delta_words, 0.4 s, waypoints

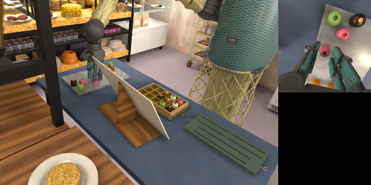R -170 521 927, 0 100 -1, -67 1 74, 32. Camera 586, 5 54 84, 100 -10 0

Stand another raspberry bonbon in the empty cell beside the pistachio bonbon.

R down 12 tipaway 0
